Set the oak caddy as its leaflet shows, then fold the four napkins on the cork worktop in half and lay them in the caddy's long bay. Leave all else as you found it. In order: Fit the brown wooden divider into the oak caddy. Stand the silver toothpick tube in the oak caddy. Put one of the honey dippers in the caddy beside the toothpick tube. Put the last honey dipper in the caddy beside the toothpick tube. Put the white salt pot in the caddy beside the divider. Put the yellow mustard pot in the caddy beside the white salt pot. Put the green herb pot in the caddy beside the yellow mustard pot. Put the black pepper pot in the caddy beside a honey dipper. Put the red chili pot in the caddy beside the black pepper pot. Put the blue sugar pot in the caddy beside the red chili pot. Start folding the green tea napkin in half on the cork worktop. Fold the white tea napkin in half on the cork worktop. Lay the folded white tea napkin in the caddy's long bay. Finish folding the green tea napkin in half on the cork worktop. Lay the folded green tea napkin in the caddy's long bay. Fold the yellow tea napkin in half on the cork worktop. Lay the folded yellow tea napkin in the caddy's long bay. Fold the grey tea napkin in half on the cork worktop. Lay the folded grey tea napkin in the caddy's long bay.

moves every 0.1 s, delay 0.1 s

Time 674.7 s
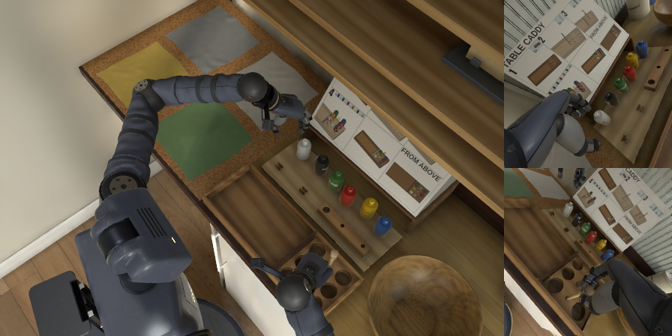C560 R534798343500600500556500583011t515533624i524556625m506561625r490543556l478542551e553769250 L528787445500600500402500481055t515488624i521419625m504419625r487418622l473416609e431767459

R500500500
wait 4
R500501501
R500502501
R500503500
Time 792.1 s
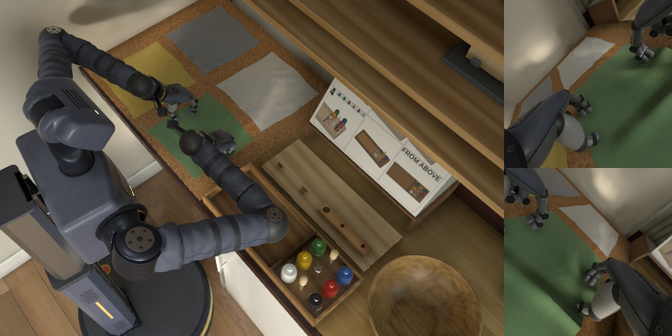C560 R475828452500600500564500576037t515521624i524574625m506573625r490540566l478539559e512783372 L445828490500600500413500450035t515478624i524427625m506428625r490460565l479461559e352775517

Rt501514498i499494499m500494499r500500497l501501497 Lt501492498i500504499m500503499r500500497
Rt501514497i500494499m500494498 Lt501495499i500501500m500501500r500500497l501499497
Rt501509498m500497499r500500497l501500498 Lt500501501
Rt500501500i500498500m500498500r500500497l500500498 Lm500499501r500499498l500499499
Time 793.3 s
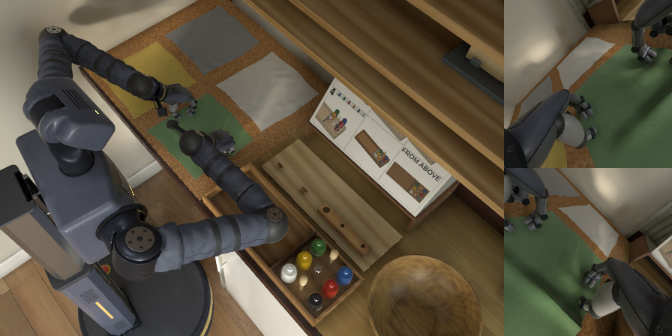C560 R475829452500600500564500576025t515528624i523568625m506568625r490540566l478539559e512783372 L445829490501600500413501450018t516466623i524432625m506433624r490460562l479461556e352775517

Rt500494501m500501501 Lt499509501i500499500m500498501r500500502l500500502
Lt499510501i500499501r500500505l500500502
Rt500495501 Lt499511501
Ri500502500m500501500 Lt500509501i500499501r500500502l500500502
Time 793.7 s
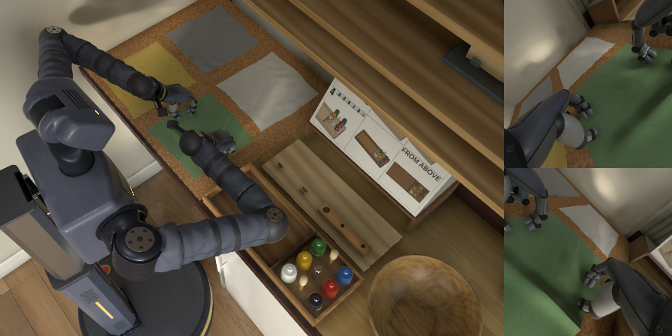C560 R475828452500600501565499576027t515525624i524568626m506568625r490540566l478539559e512783372 L445828490501600500413501450027t515474624i523432625m506432625r490460566l479461558e352775517

R500502500 L499502500t500506501
Rt500501501i500496500m500496500 Lt500498500i500504500m500503500
Rt500504500 Lt500495500i500505500m500504500
Rt500505500i500495500m500495500 L499502500i500506500m500504500
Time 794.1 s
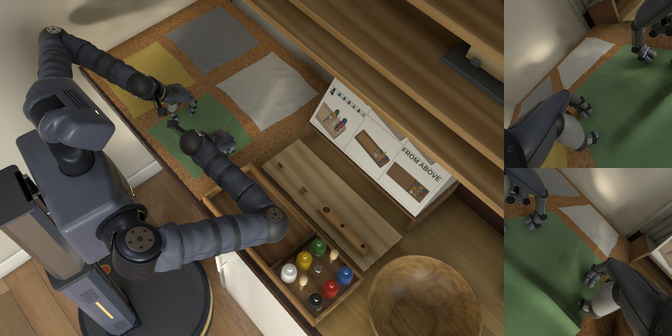C560 R475828452500600500564500576025t515526625i524566626m506565625r490540566l478539559e512783372 L445828490501600500413501450026t515475624i524433626m506434625r490460566l479461559e352774517

Rt500506500i500493500m500495500 Lt500495500i500505499m500504500
Rt500506500m500495500 Lt500496500i500502499m500504500
R499502499t500506500i500497499m500495500 Lt500496500m500504500
Rt500506500m500495500 Lt500496500m500504500
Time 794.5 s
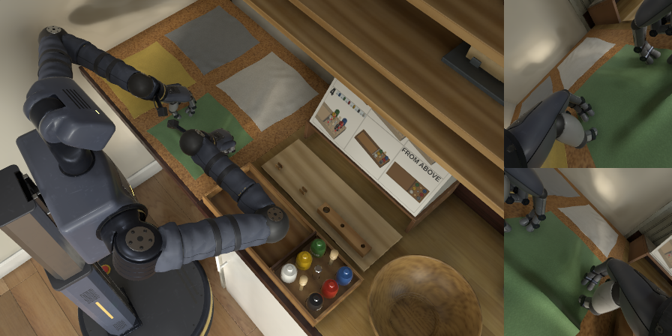C560 R475828453500600501565499576015t515532625i524564627m506560625r490540566l478539559e512783372 L445828490501600500413501450019t515470624i524434626m506438625r490460566l479461559e352774517

Rt500506500m500495500 Lt500496500m500504500
Rt500506500m500495500 L500502500t500495500m500504500
Rt500506500m500495500 Lt500495500m500504500
Rt500507499m500495500 Lt500495500m500504500
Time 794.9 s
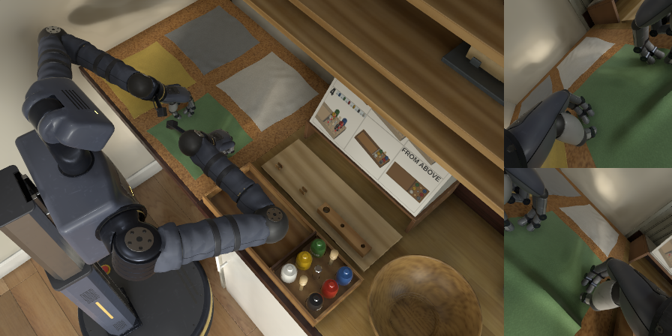C560 R474828452500600500564500577006t514537625i524562625m506553626r490540566l478539559e512783372 L444828489500600500413500450012t514467625i524435625m506444625r490460566l479461559e352774517

Rt501509499m500495500 Lt501494499m500505500
Rt501504499 Lt501493499m500505500
Rt501509497i499497499m500498498r500500499 Lt501492499m500505500
Rt501512496i499495499m500497498r500500497l501501498 Lm500505500
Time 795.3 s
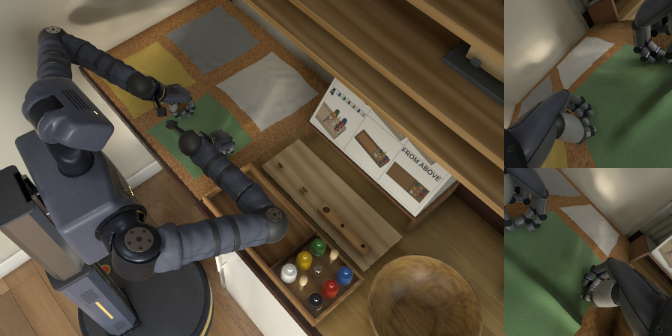C560 R474828452500600500564500577002t514539626i524562625m506549626r490540566l478539559e512783372 L444828489500600500413500450008t514465625i524435625m506450625r490460566l479461559e352774517

Lt501491499
Rr500500497l501500497 Lt501490499
Rr500500497l500500498 Lt501491498i500502500m500501499
Rr500500497l500500498 Lt501487496i499504499m500503498r500500498l500500498
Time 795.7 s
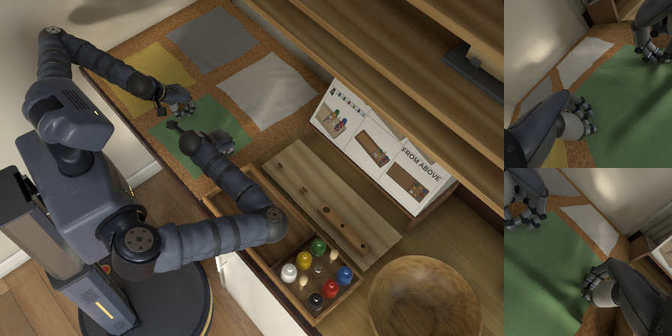C560 R474828452500600500564500577000t515543625i523558624m507550625r490540562l479539556e512783372 L444828489500600500413500450005t514464626i524435625m506453625r490460566l479461559e352774517

Rr500500497l500500498 Lt501486495i499504499m500504498r500500497l501500497
Rl500501498 Lt501488496r500500497
Rr500501498l500501498 Lr500500497l501499497
Li500501500r500500497
Rl500501499 Lr500500497l500500498
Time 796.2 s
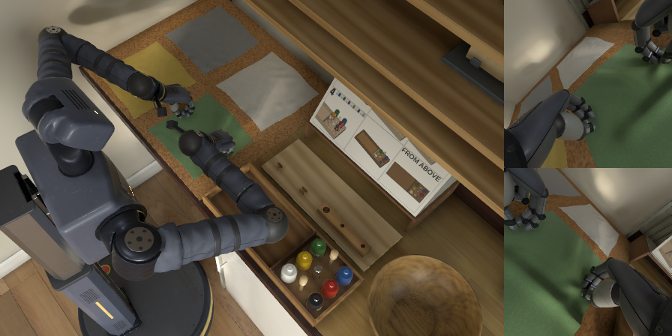C560 R474828452500600500564500577000t515542625i523558624m507550625r491540559l479540553e512783372 L444828489500600500413500450000t515460625i523439624m507453625r490460562l479460556e352774517

Rr499501499 Lr500500497l500500498
Rt501510497i500499500m499496498 Lt501488496i500501500m499505498r500499498
Rt501515494i500497499m499493496r499501499 L501501501t502483494i500503499m499507496r500499498l500499498
R501500501t502518493i499496499m499492496r500501499l500500499 Lt502480492i500505498m498508495
R501498501i499496499r500501498 L501499501m498509495r499499498
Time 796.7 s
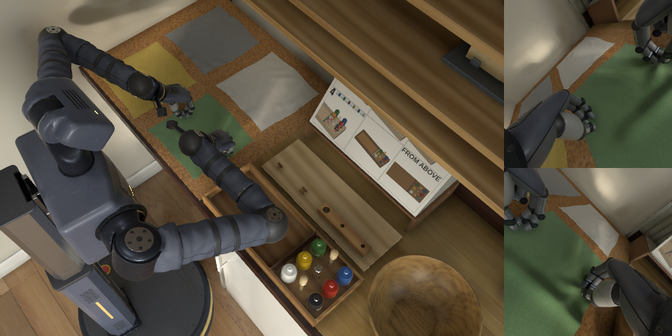C560 R474828452500600500564500577000t516544624i523556624m506550625r490541558l478541553e512783372 L444828489500600500413500450000t516458625i523441624m507453625r490459559l479460553e352774517

R501496501m499492496 L500496500l500499499
R500494500r500501499l500500499 L500494499t500491496i499504499m501503499l500499499
R499493499t500513494e500500500 L500493499r500499499l500499499
R499494500 L500493500m501497500
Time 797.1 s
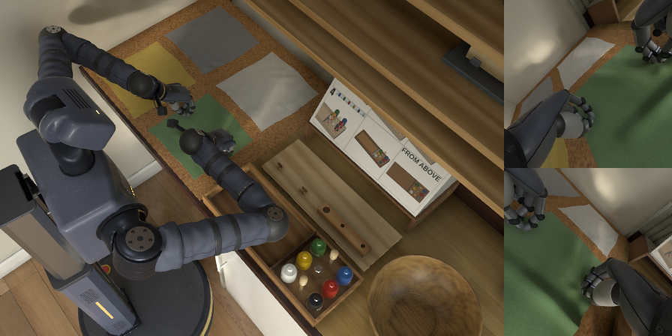C560 R475827452500600500564500576000t517548623i523557625m506548624r490543556l478541551e512783372 L444827489500600500413500450000t517449621i524440624m505460622r490458557l478458552e352774517

R500495500 L500494501r500499499
R500495500m499495497 L500495500r500499499
R500495499t499509496i500497498m500497497r500501499l500501499 L500496500t499496498i499504499m500497501r500499498l500500499
R500496500t498500500i500501500m500501500r500501498 L500497500t498504501i500499500m501494503l500499498
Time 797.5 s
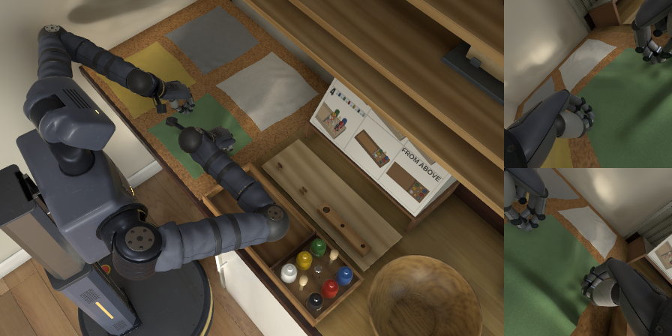C560 R475825452500600500564500576000t517548623i523557625m506547624r490543556l478541551e513782372 L444825490500600500413500450000t518448621i524440624m506458621r490457556l478458551e352773517

R500498500t498499500i500502500r500500501l501500501 L500498500t498506502i500499501m500493504r500500501l501500501
Rt498499500m500501501r500499503l501499502 Lr500501503l501501503
Rr500498504l501498503 Lm500495503r500501504l501502504
Ri500499500l501499503 Lr500501503
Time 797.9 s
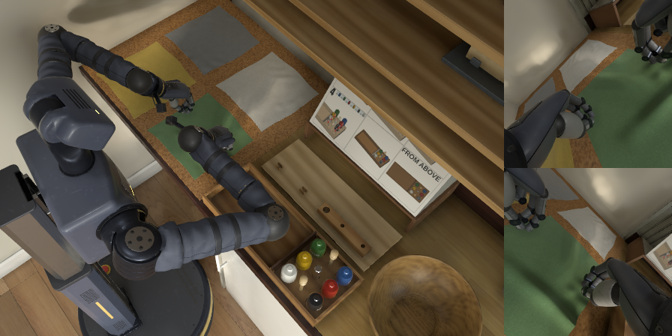C560 R474824452500600500564500577000t517548623i523560625m506549624r490543557l478541552e513782372 L444824490500600500413500450000t518451622i524438625m505455623r490458557l478458552e352773517

Rt498499500r500499502
Lr500500501l500500501
Lr500500501
hold
Rt498497500i500499500m500503501r500500502l500500501 Lt497505502i500501500m500495502r500501502l500500501
Rt498492500m500507501r500499504l500500503 Lt497510502i500503500m501491502r500502503l501502503
